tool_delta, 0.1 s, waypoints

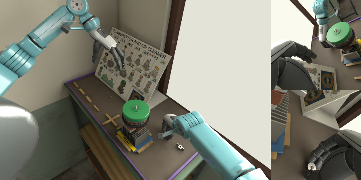R 156 594 426, 0 100 0, -8 0 100, 12, tips 16 33 124, 24 59 125, 7 60 125. L -96 355 580, 0 100 1, -94 0 35, 96, tips 15 12 123, 24 -106 124, 6 -106 125. Base. Camera 620, 2 64 77, 100 -4 0

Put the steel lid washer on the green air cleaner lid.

R500500472500501500488t501506498i499498499m500498500 L500500500500501499500t500500500m500501500 B500500500
